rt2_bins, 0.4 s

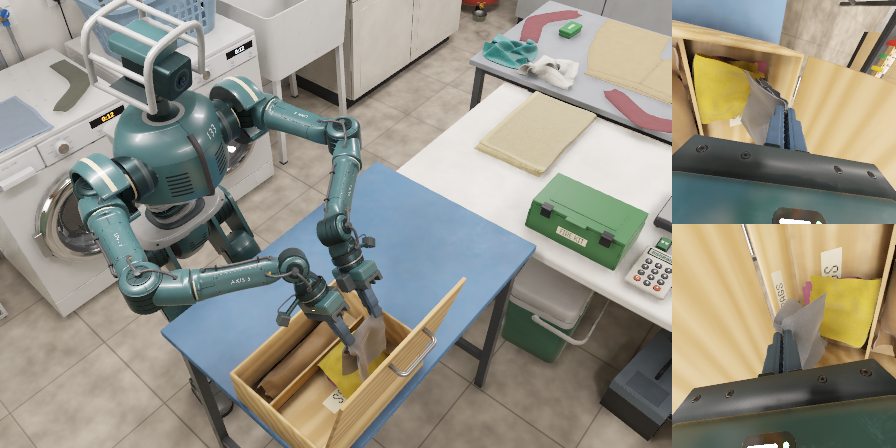R 665 -66 1002, 61 8 -78, -79 1 -62, 2. L 664 29 1002, 62 -8 -78, 78 0 62, 4. Base. Camera 1146 -585 2084, -48 50 -72, 75 66 -4

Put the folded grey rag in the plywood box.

0 140 127 127 129 117 128 255 141 128 126 127 120 129 255 128 128 128
